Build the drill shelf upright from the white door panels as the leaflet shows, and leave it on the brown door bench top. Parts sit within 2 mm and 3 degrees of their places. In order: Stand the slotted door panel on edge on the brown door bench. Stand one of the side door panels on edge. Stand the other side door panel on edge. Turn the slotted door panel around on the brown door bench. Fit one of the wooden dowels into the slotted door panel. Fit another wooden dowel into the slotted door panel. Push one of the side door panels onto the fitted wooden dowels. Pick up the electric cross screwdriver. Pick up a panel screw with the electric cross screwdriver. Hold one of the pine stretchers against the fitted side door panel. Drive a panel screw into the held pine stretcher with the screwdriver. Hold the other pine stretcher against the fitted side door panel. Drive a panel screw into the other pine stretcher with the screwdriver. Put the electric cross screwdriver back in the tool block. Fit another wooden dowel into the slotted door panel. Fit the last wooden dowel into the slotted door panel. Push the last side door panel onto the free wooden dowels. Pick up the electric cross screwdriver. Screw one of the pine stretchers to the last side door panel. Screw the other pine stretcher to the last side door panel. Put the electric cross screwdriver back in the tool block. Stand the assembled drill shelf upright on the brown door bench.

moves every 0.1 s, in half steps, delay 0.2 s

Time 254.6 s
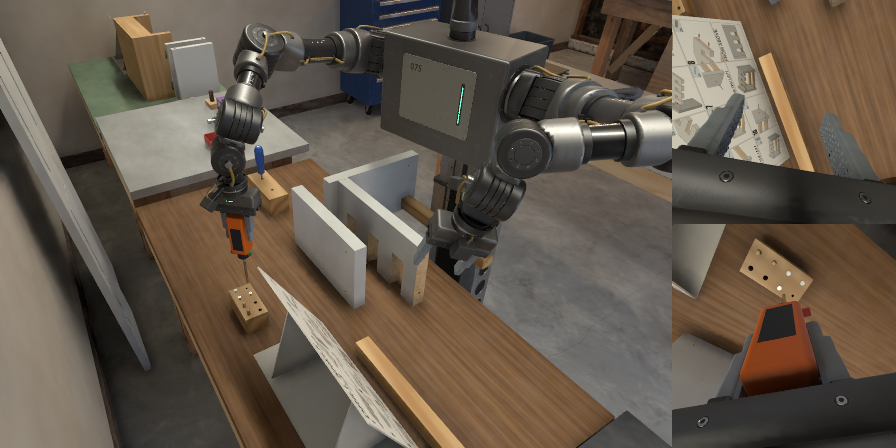C537 R441678472500600500403500524042e454587530 L545654420475593528596527496072e625579402

R500510500
R500504502
hold
hold
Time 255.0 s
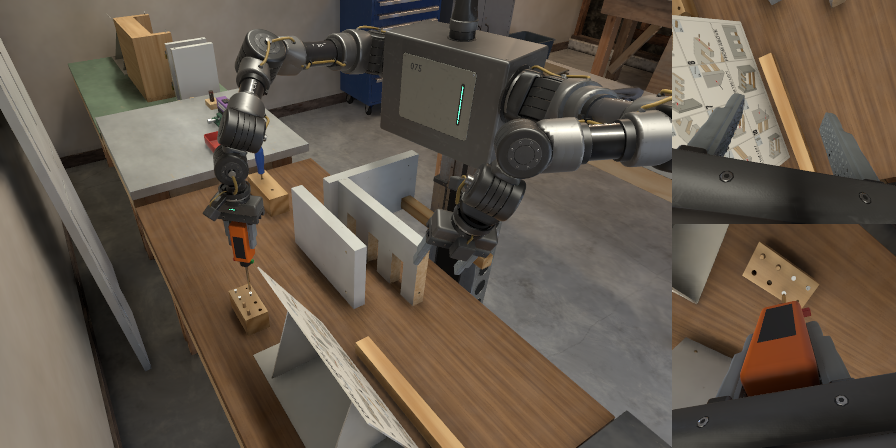C537 R442682471500600500403500524042e455589528 L545654420475593528596527496072e625579402

hold
R500498500
R500500500
R500504500
R500506502
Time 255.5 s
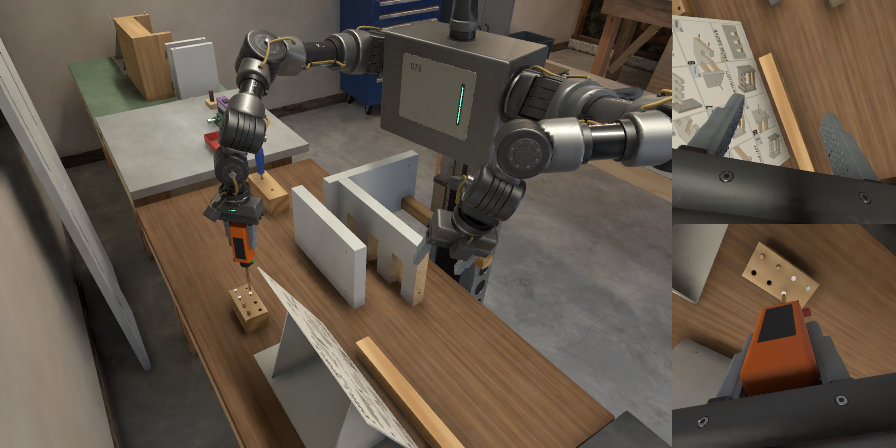C537 R442682471500600499403500524042e454589528 L545654420475593528596527496072e625579402

R500506502
R500504502
R500504500
R500504500
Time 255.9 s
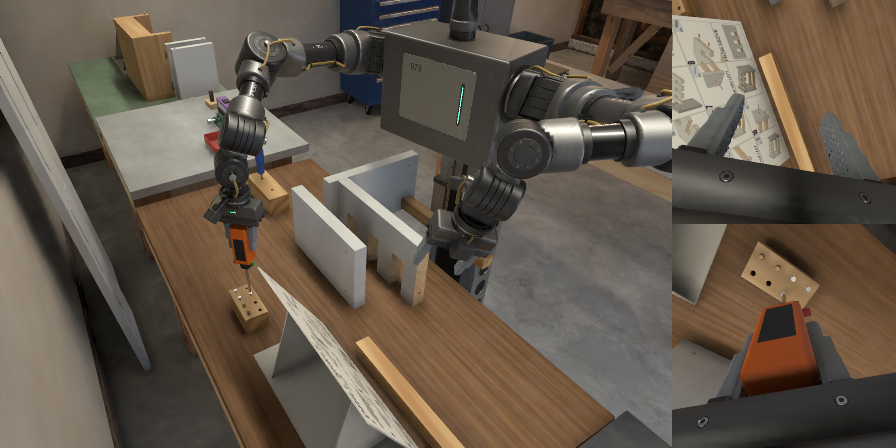C537 R442684471500600500403500524042e454590528 L545654420475593528596527496072e625579402

hold
hold
hold
hold
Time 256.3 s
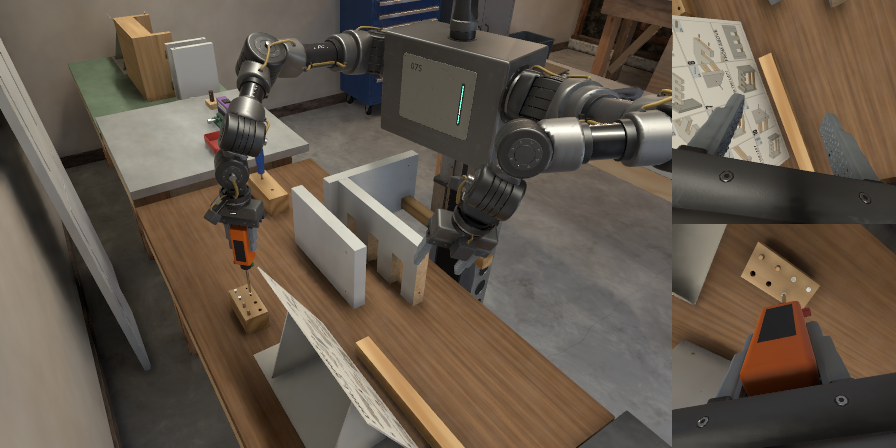C537 R442684471500600500403500524042e454591528 L545654420475593528596528496072e625579402

hold
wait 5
R500498500
R500494500
R500486500
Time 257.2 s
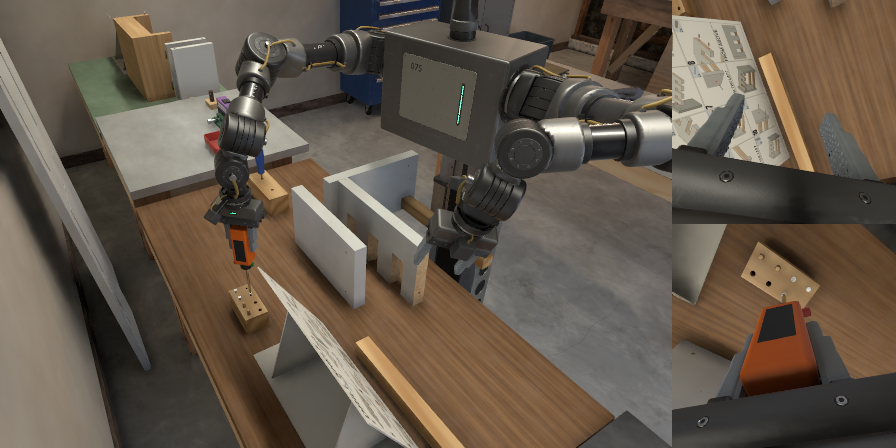C537 R442684471500600499403500524042e454591528 L545654420475593528596528496072e625579402

R500474500
R502462502
R502452502
R500442500
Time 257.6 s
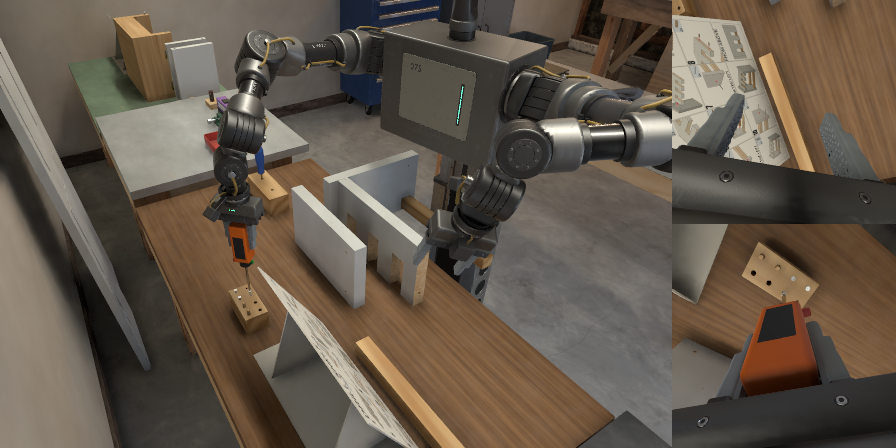C537 R442682471500600500403500524042e454590528 L545654419475593528596527496072e625579402

R500438500
R500438500
R500444502
R502458502
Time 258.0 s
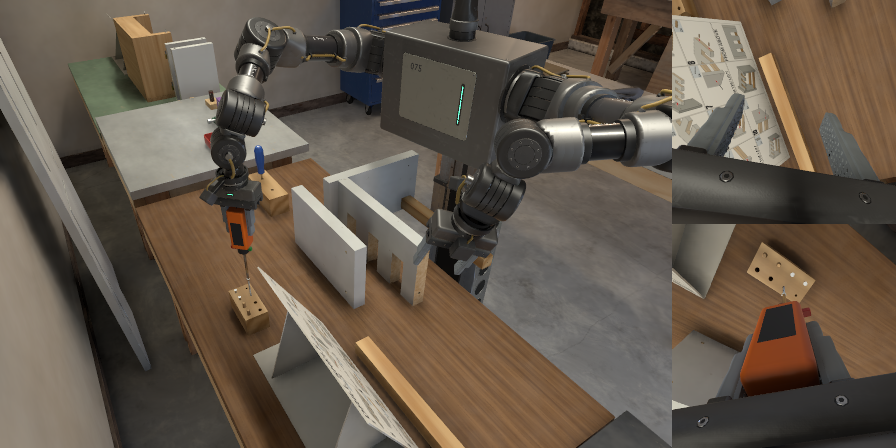C537 R442671471500600499403500524042e455583530 L545654420475593528596527496072e625579402

R502470500
R500484500
hold
hold
